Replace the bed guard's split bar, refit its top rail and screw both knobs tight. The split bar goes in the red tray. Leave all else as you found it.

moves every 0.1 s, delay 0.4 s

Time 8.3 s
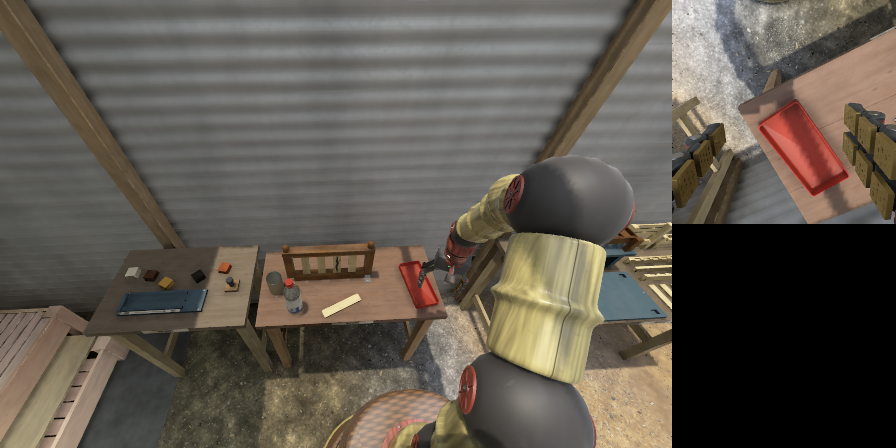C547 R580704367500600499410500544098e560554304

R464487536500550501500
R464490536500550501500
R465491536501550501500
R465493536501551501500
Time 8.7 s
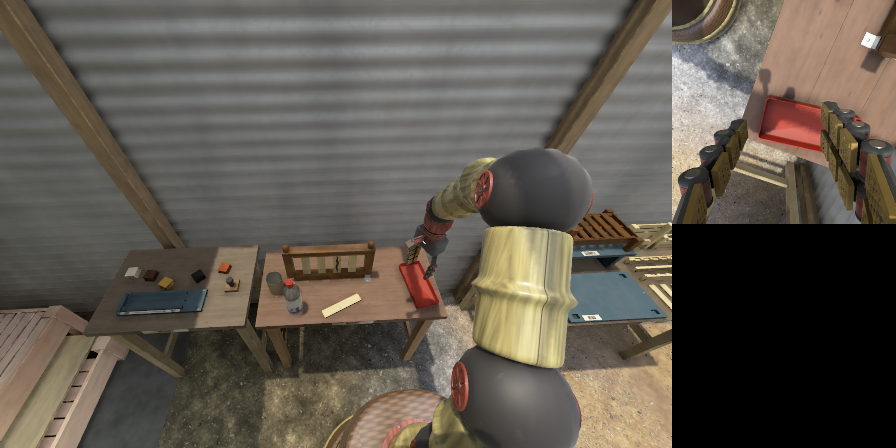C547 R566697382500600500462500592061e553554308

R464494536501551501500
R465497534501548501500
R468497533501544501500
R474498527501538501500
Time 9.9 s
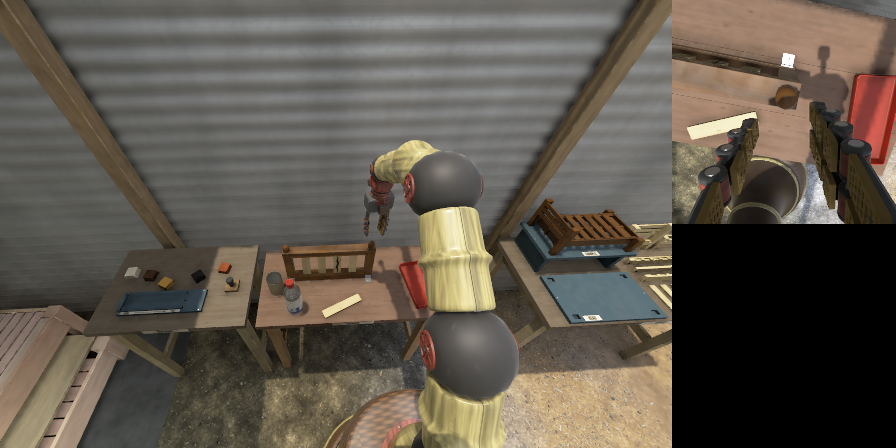C547 R532693418500600500596500527046e538568327

hold
R501497498
hold
hold
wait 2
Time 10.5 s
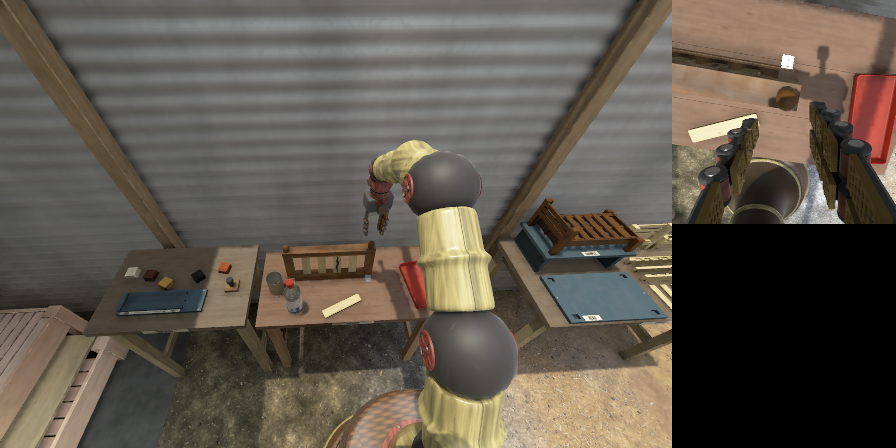C547 R532693418500600500596500527046e537568328

R501503500
R501509501
R501518501499500501500
R501524501
R501529501500501500500
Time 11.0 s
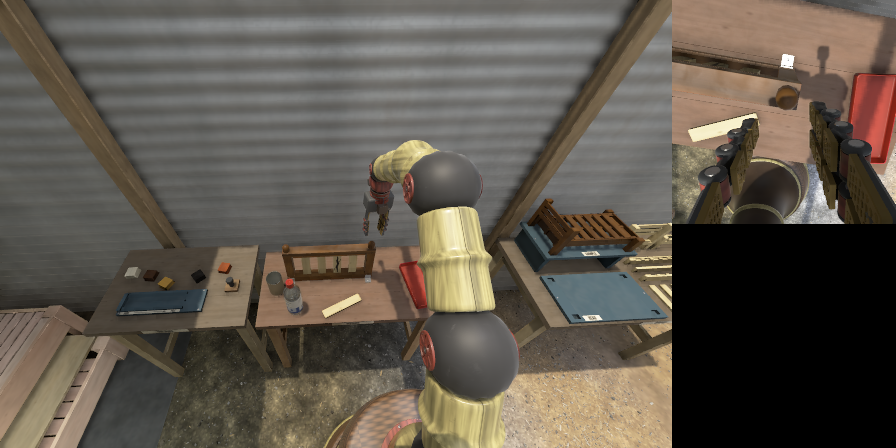C547 R532693418500600500596500527046e537568327

R501529501
R501527500
R501523500501500500471
R501516500
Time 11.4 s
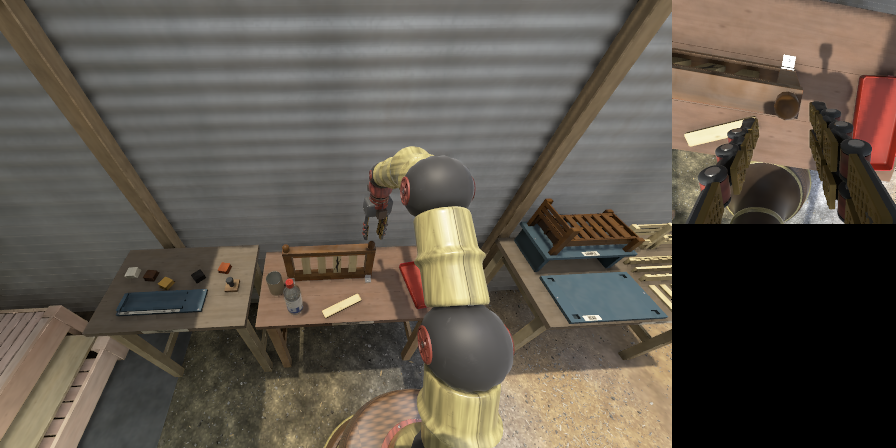C547 R532702419500600499596501527046e537572331

R501509500
hold
hold
hold
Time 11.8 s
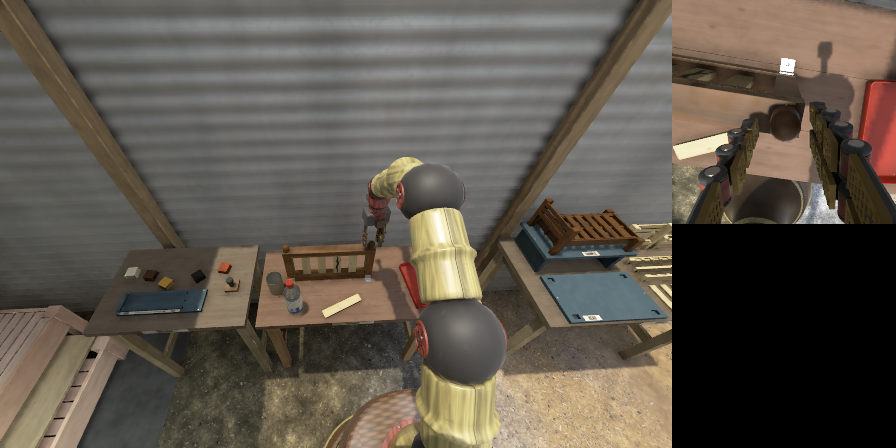C547 R532713419500600500597500526046e537578335

hold
hold
R500499499500488500500
R500499499500475500500
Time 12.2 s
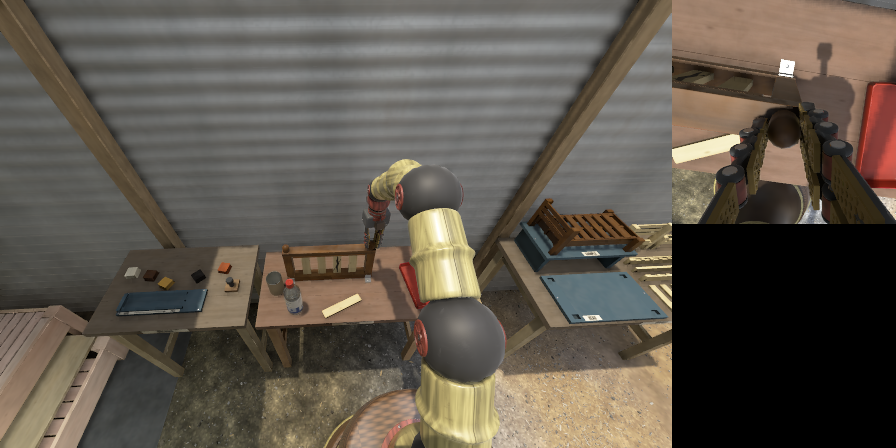C547 R533715419500600500597500526027e537580336

R500499499500460500500
R500499499500449500500
R500499499500443500500
R500499499501442500500
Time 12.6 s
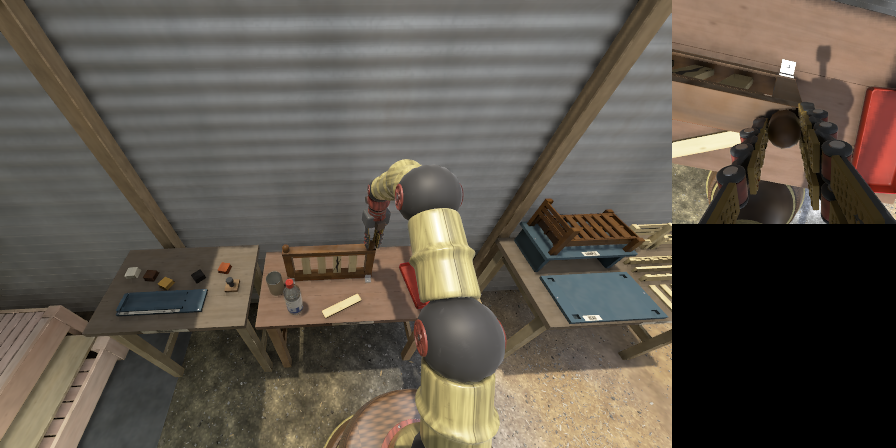C547 R532715419500600500593500536027e537580336

R500498499501442500500
R500498499501442499500
R500499499501442499500
R500499499501443500500
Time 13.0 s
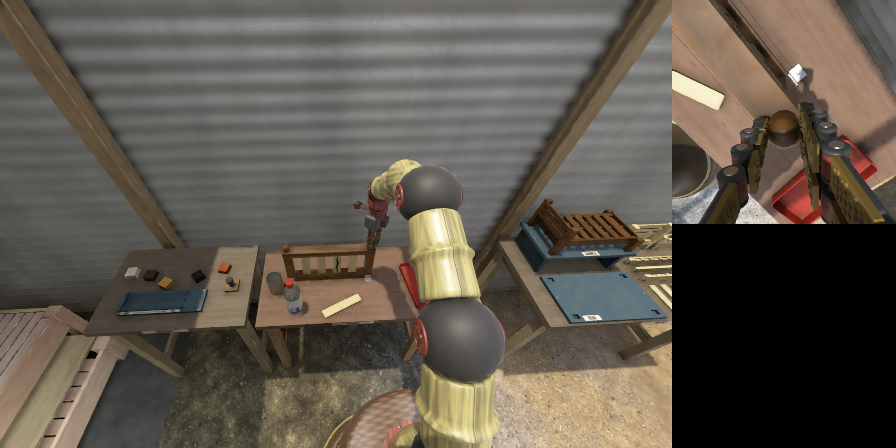C547 R532715419500600500545501589026e537580337

R500499499501443500500
R500499500501442500500
R500498500501442500500
R500498500501442500500
